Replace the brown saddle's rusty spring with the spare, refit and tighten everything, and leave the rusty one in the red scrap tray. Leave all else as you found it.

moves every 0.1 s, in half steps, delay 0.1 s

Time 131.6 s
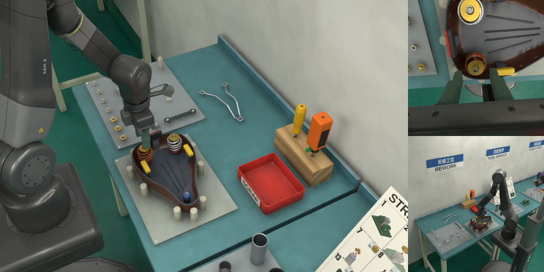C546 R460720460500600500547500412042e429577442

R498530499
R498518499
hold
hold
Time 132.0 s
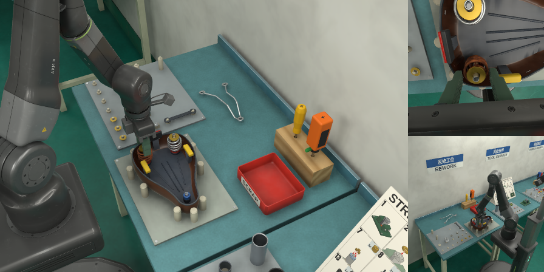C546 R460727460500600500547500412042e433581449

R499498497500500500479
hold
hold
hold
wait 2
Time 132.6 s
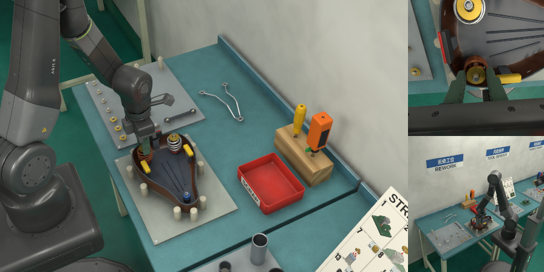C546 R460727460500600500547500412029e433581449

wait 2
R500490500
R500476500
R496460502
R490454508
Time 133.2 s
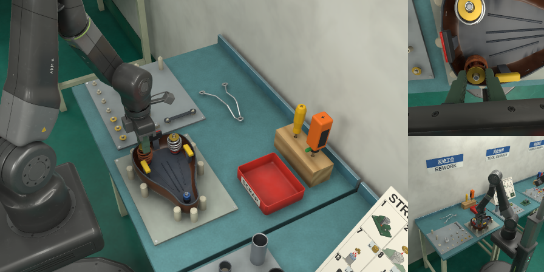C546 R460725460500600500547500412029e432579447

R475466534
R457484561
R444494579
R440500586
